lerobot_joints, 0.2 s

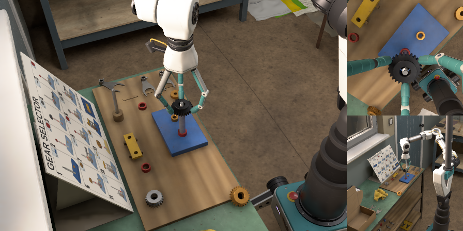R joints 124 33 -114 98 -68 80 39, 511 -75 147, 0 0 -100, -95 -32 0, 51, tips 0 -32 199, 28 16 199, -27 16 199. Torso joints 290. Base. Camera 675 654 911, -13 -67 -73, -97 23 -4
{"j1.pos": 123.6, "j2.pos": 33.3, "j3.pos": -113.8, "j4.pos": 98.0, "j5.pos": -67.8, "j6.pos": 80.3, "j7.pos": 39.2, "grip.pos": 29, "thumb_x.pos": 0.0, "thumb_y.pos": -32.3, "thumb_z.pos": 198.6, "index_x.pos": 27.7, "index_y.pos": 15.8, "index_z.pos": 198.9, "middle_x.pos": -27.1, "middle_y.pos": 16.0, "middle_z.pos": 198.8, "t1.pos": 290.1, "forward.pos": 0.0, "left.pos": 0.0, "turn_left.pos": 0.0}

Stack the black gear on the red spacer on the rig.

{"j1.pos": 120.8, "j2.pos": 33.0, "j3.pos": -115.7, "j4.pos": 99.2, "j5.pos": -70.5, "j6.pos": 76.6, "j7.pos": 40.4, "grip.pos": 21, "thumb_x.pos": 0.0, "thumb_y.pos": -18.7, "thumb_z.pos": 195.6, "index_x.pos": 9.5, "index_y.pos": 4.2, "index_z.pos": 193.9, "middle_x.pos": -9.5, "middle_y.pos": 5.6, "middle_z.pos": 194.0, "t1.pos": 290.9, "forward.pos": 0.1, "left.pos": 0.2, "turn_left.pos": 0.0}
